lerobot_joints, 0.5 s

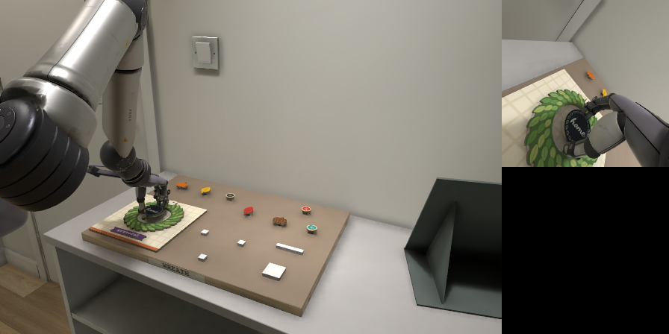R joints 129 -11 26 117 50 36 -32, 451 16 51, 0 -1 -100, 100 -1 0, 50, tips 11 5 104, 20 68 105, 5 68 105, -8 36 47. Torso joints 775. Base. Camera -169 -552 495, 83 40 -38, 44 -90 0
{"j1.pos": 128.8, "j2.pos": -10.9, "j3.pos": 26.2, "j4.pos": 116.7, "j5.pos": 49.7, "j6.pos": 35.6, "j7.pos": -32.1, "grip.pos": 62, "thumb_x.pos": 11.4, "thumb_y.pos": 4.9, "thumb_z.pos": 104.5, "index_x.pos": 20.0, "index_y.pos": 67.7, "index_z.pos": 105.0, "middle_x.pos": 4.9, "middle_y.pos": 67.6, "middle_z.pos": 105.3, "ring_x.pos": -8.3, "ring_y.pos": 35.8, "ring_z.pos": 46.7, "t1.pos": 775.1, "forward.pos": 0.0, "left.pos": 0.0, "turn_left.pos": 0.0}

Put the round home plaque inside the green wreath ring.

{"j1.pos": 128.1, "j2.pos": -10.4, "j3.pos": 26.6, "j4.pos": 116.3, "j5.pos": 49.7, "j6.pos": 36.2, "j7.pos": -32.8, "grip.pos": 44, "thumb_x.pos": 11.5, "thumb_y.pos": 14.1, "thumb_z.pos": 104.5, "index_x.pos": 19.8, "index_y.pos": 63.8, "index_z.pos": 105.2, "middle_x.pos": 5.0, "middle_y.pos": 63.4, "middle_z.pos": 105.0, "ring_x.pos": -8.2, "ring_y.pos": 35.4, "ring_z.pos": 47.0, "t1.pos": 775.5, "forward.pos": -0.1, "left.pos": 0.0, "turn_left.pos": 0.0}
